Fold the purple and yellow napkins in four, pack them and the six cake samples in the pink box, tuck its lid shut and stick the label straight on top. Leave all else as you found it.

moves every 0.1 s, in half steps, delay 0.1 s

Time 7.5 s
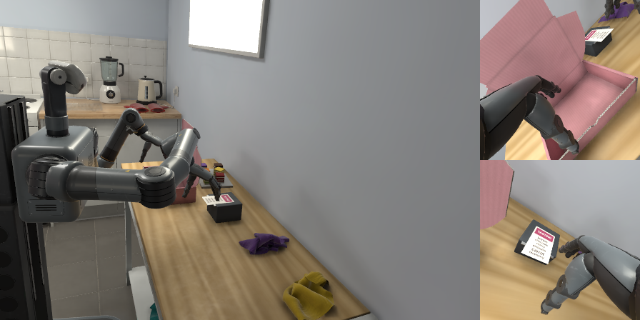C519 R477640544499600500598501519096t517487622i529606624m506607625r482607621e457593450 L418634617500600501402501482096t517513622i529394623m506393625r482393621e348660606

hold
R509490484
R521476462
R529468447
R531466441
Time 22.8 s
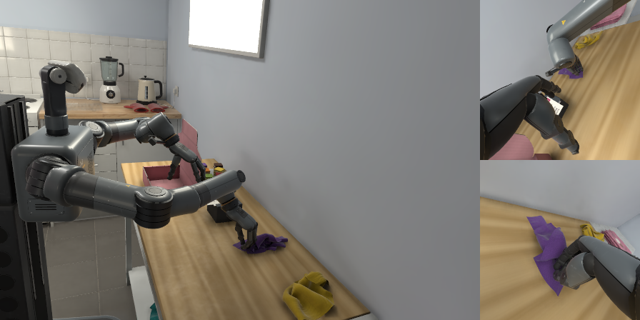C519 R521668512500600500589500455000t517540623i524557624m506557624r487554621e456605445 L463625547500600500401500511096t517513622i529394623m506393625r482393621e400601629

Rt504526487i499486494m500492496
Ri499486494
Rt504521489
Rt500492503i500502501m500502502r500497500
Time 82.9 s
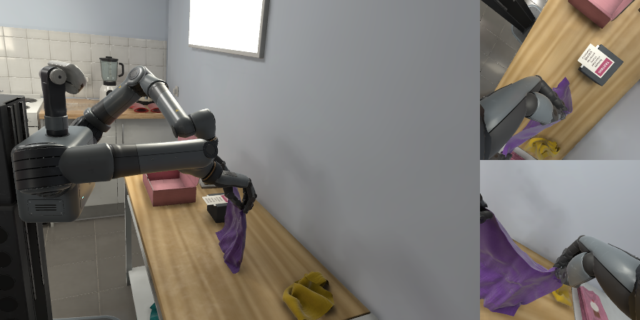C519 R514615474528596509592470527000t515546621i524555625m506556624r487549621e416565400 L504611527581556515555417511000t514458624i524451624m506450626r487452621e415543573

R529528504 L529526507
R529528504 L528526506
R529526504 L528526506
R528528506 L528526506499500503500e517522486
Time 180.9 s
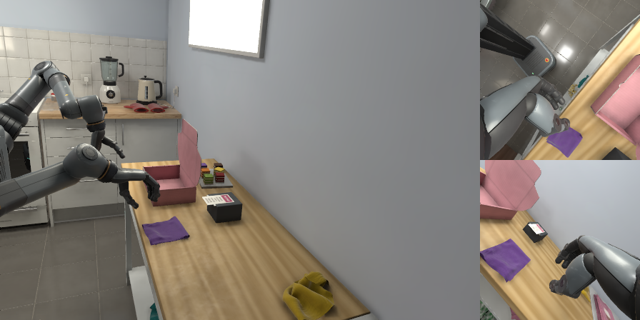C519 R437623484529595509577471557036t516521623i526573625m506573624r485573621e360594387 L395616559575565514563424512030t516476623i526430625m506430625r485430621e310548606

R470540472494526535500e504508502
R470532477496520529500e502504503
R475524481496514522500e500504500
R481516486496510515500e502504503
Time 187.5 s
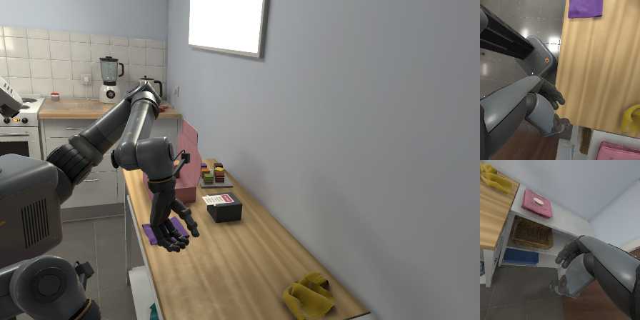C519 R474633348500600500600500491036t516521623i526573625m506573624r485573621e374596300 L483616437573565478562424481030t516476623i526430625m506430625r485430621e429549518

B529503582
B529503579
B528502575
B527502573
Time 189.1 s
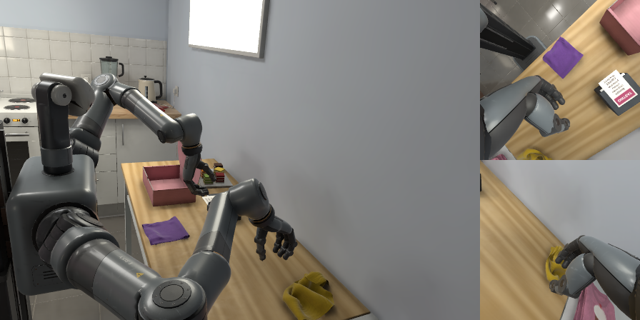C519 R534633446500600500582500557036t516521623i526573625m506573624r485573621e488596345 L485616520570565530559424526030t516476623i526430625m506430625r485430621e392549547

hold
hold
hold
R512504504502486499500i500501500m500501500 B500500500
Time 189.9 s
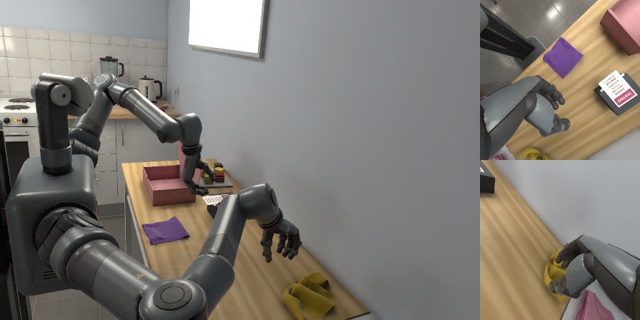C519 R539634447500600501572499569037t516520623i526574625m506574624r485574621e488597345 L485616519570565530559424526030t516476623i526430625m506430625r485430621e392549547

R529510507502468499500t501499500i500501500m500501500r500501500
R531510506503470498500
R532510508503470498500t500498500i500501500m500501500
R532510508502470499500
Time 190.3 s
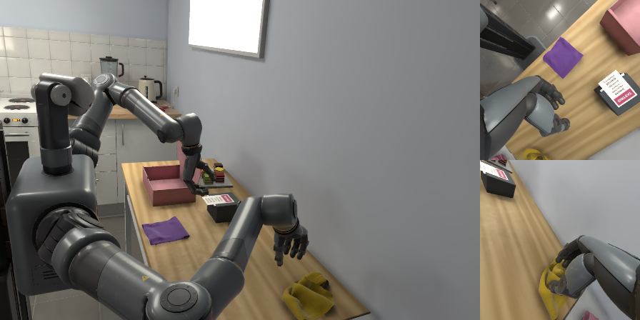C519 R545637449501600504554496584039t517520623i526575625m506575625r485575621e490599347 L485616519570565530559424526030t516476623i526430625m506430625r485430621e392549547

R530510509502468499500m500501500r500501500
R529512507502468499500
R531510506503470498500t500499500i500501500m500501500r500501500
R532510508503470498500
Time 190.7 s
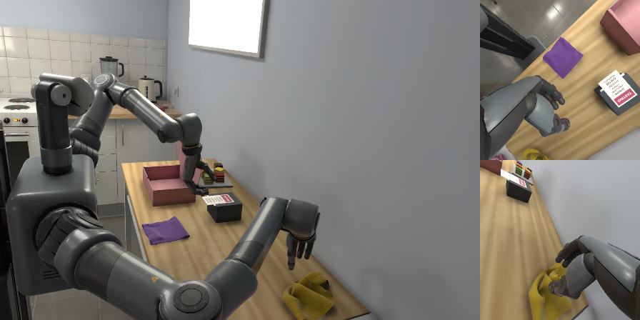C519 R552640450500600505532495595041t517518623i526575625m506576625r485575621e494603353 L485616519570565530559424526030t516476623i526430625m506430625r485430621e392549547

R531510506502468499500i500501500m500501500r500501500
R529510507502468499500
R530510509503470498500t500499500i500501500m500501500r500501500
R532510508503470498500
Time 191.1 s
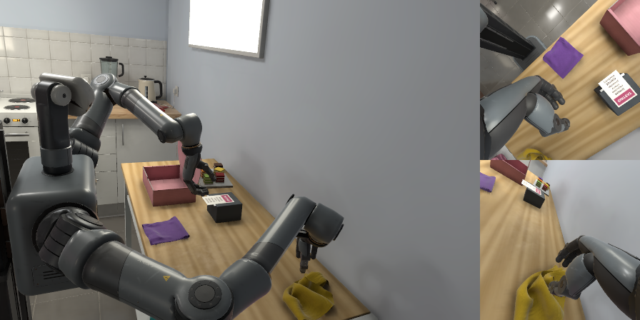C519 R559642452499600508509492599042t517518623i526576625m506577625r485576621e498606361 L485616519570565530559424526030t516476623i526430625m506430625r485430621e392549547

R529510507502472499500
R518506505500482500500
hold
hold
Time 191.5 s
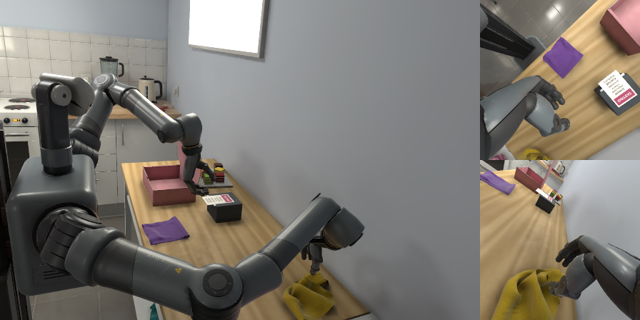C519 R565644454498600510489490599044t516517623i526577625m506577625r485577621e502608372 L485616519570565530559424526030t516476623i526430625m506430625r485430621e392549547

hold
R499500498
R500502500499500498500t500502500i500498500m500498500r500498500
R499510506496500498500t501504500m500499500
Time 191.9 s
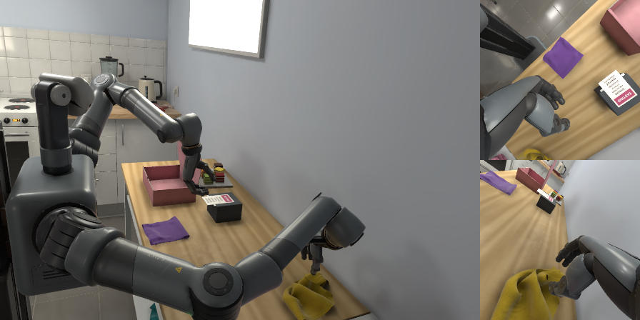C519 R565644453498600509489490599044t516517623i526577625m506577625r485577621e502608372 L485616519570565530559424526030t516476623i526430625m506430625r485430621e392549547

R497518509492500498500t500502500m500498500r500497500
R496522512489500498500t500503500i500498500r500497500e503496512
R496522512487500499500t501510498i500494499m500496499r500495500e503496515
R494522513488500501500t500504500i500496500m500495500e504496517
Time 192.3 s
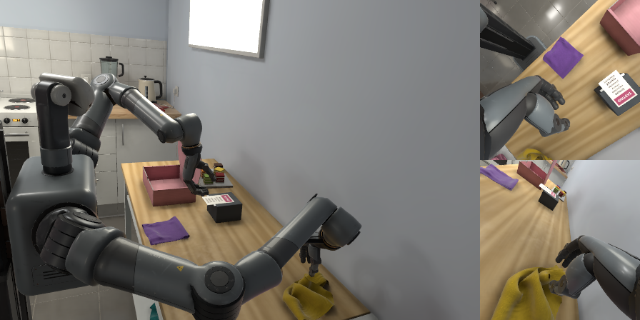C519 R564647455500600504489496599039t517520623i526575625m506575625r485574621e502608374 L485616519570565530559424526030t516476623i526430625m506430625r485430621e392549547

R495522511490500499500t500503500m500498500
R499520506t501510498i500494499m500496499
R499520503t500497501i500501500m500500501
R498522501t500502500i500498500m500498500
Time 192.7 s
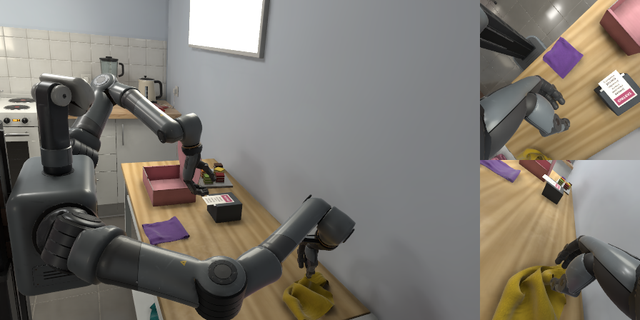C519 R564652457500600497489503599028t517526623i526570624m506571624r485570621e503608377 L485616519570565530559424526030t516476623i526430625m506430625r485430621e392549547

R500520500t499495502i500501501r500499500
R500520500t500501500m500499499
R500518500t500505499i500497499m500498499
R499512498t500499500i500500501m500499500
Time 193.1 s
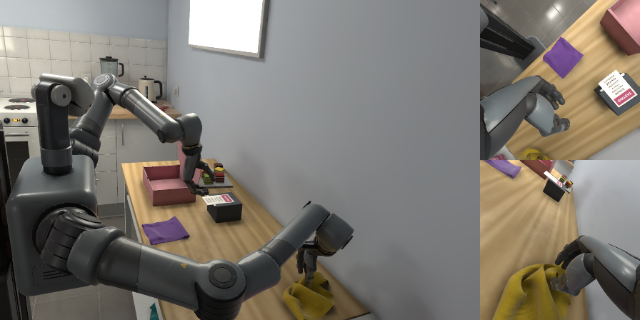C519 R564656457500600497489503599027t517526623i526569625m506570624r485569621e503610377 L485616519570565530559424526030t516476623i526430625m506430625r485430621e392549547

Ri500501500
hold
Rt500501501i500496500m500498501r500497500
Rt500502500i500498500m500500501r501494500
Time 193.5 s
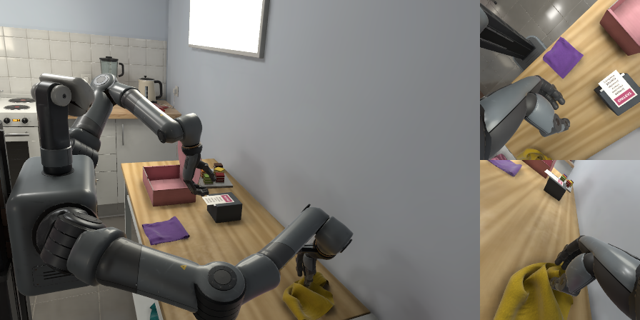C519 R564658457500600497489503599027t517525623i526569625m506569624r485569621e503611377 L485616519570565530559424526030t516476623i526430625m506430625r485430621e392549547

Rt501511497i499493498m500498499
Rt500502499i500498499m500499499r500498500
Rt500508498i500495499m500496499r500496500
Rt499496501i500501501m500499500r500498500
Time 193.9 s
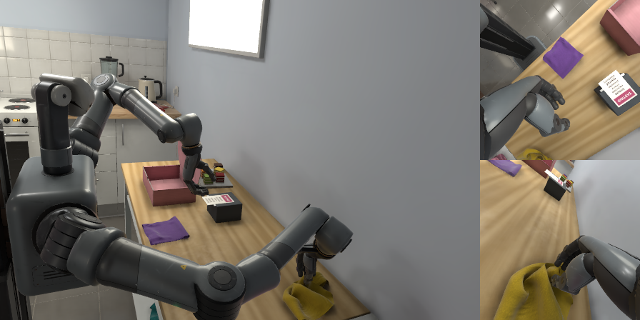C519 R564658457500600497489503599017t518532622i525564623m506567624r486564621e503611377 L485616519570565530559424526030t516476623i526430625m506430625r485430621e392549547

Rt499500502i500498501m500496501
Rt500499502m500497501
Rt500502501m500496501
Rt501510497i500494498m500497499r500495500
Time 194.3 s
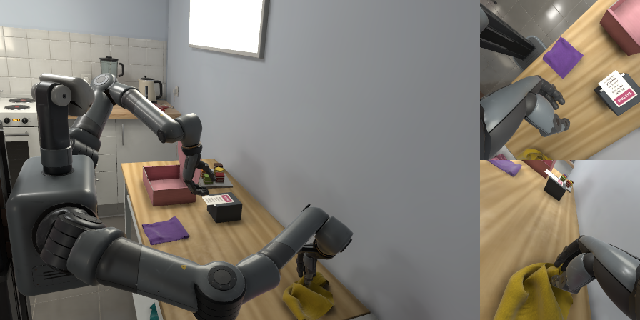C519 R564658457500600497489503599016t517531624i525562625m506564625r486562621e503611377 L485616519570565530559424526030t516476623i526430625m506430625r485430621e392549547

Rt500503500i500498500m500498500r500497500
Rt500503499i500499500m500499499r500495500
Rt501510497i500495499m500496499
Rt503523491i499488495m500492497r500497500
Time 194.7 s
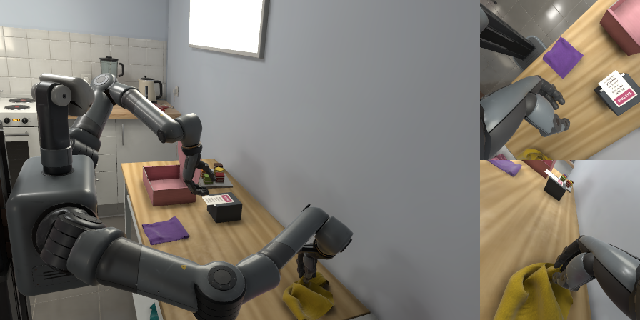C519 R564658457500600497489503599008t517536623i525560624m506561624r486558621e503611377 L485616519570565530559424526030t516476623i526430625m506430625r485430621e392549547

Rt503526488i499485494m500492497
Rt503521489i499487494m500493497r500498500
Rt504519490i499486494
hold
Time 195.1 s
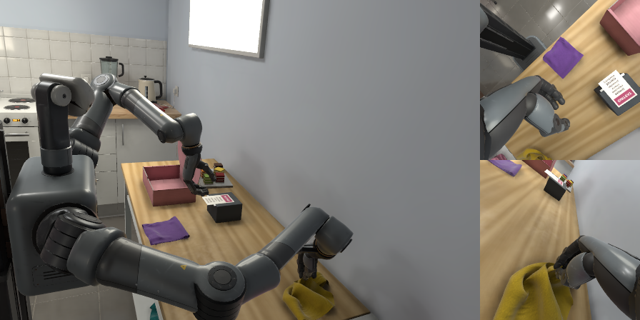C519 R564658457500600497489503599000t516547619i524556623m506556623r487555621e503611377 L485616519570565530559424526030t516476623i526430625m506430625r485430621e392549547

Rm500494498r500499500
Rt504518491i499485494
hold
Rr500499500
Rt504519490m500493497
Rr500499500
hold
R500496500 L502500496499498498500
R499478498502502499500 L512504482494492492500
R497460499504502499500 L524508467491484482500
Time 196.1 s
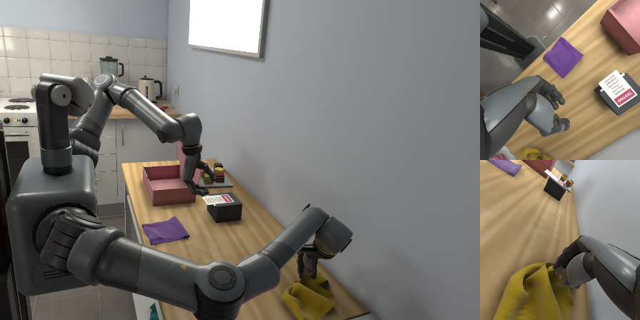C519 R564658457500600497489503599000t516548619i524556624m506555623r487553621e503610377 L485616519570565530559424526030t516476623i526430625m506430625r485430621e392549547

R496452498506502501500 L530510458488480479500
R495452496507502503500i499484493r500499500 L531510456488480479500e526486488
R496450498508504502500 L529510457488480479500e526484485
R496452498507504500500 L529510457487480477500e528488484
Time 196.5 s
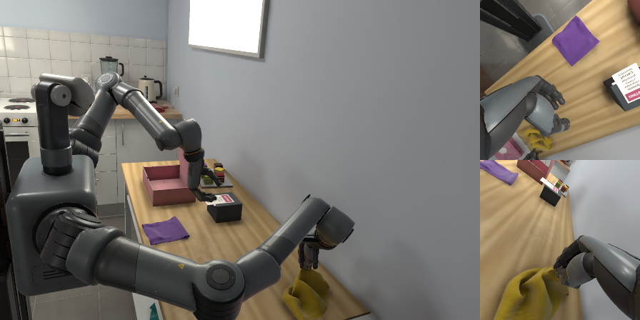C519 R563648456500600501491499600000t516548619i524556623m506555623r487553621e502608374 L491618511574557536543419539030t516476623i526430625m506430625r485430621e397547545

R494452499507502500500i499485494 L530510458487480477500e531490484
R494452499507502500500 L530512458487480480500e534490482
R496452498506502501500 L531512456487480480500
R496450498507502503500i499485493 L531510456488480479500
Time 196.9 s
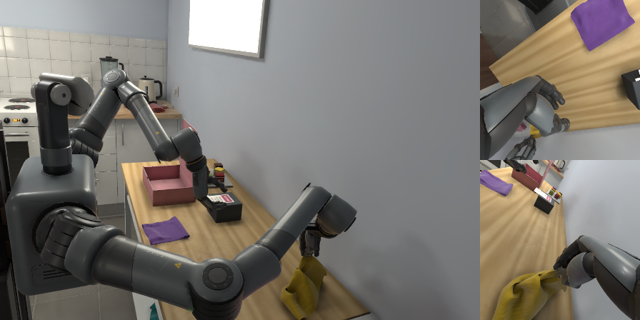C519 R562637456500600507493493600000t515548619i524555624m506555624r487552621e502605371 L498620502576548544522418552030t516476623i526430625m506430625r485430621e404544541

R494448502510504501500t506520490 L530510458488482479500
R491446504510506501500 L530510458487482477500
R491444504510506501500m500492496 L530510458487480477500
R491444504512504499500r500499500e494482484 L532510457488480479500e551506476
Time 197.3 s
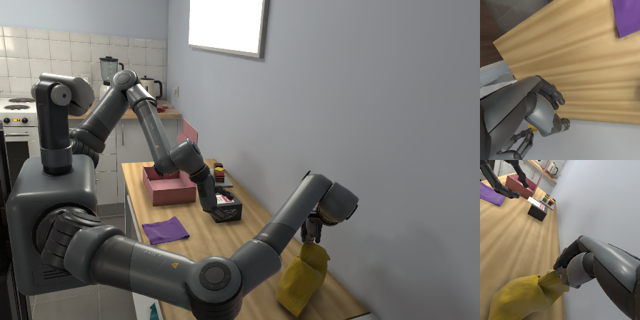C519 R561626457499599513496487599000t515548620i524555624m506555624r487552621e501602369 L505622493576540552501421561030t516476623i526430625m506430625r485430621e414544537

R489446502512504499500i499484493 L533510456488480479500e553510472
R491446501512506499500 L529510457487482477500e552516477
R491446504513506501500 L522508464487490477500
R491444504513506501500 L512508471487498477500
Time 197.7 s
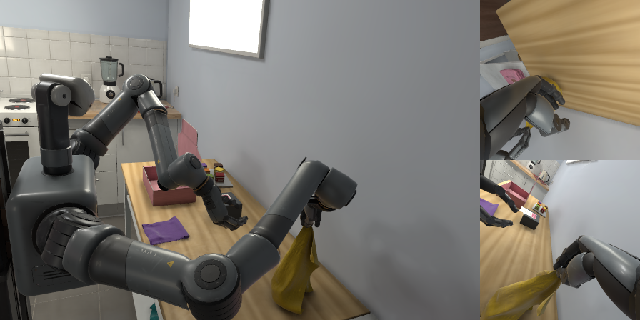C519 R559614458501598521500479598000t515548620i524555624m506555624r487551621e500599365 L512623484573533560478428566030t516476623i526430625m506430625r485430621e425546531

R489446505510506501500 L505508475487500477500
R489444505510506501500 L505508475489500476500
R491446504512506499500 L508508473489502476500
R492446503512504499500 L508508473490502478500
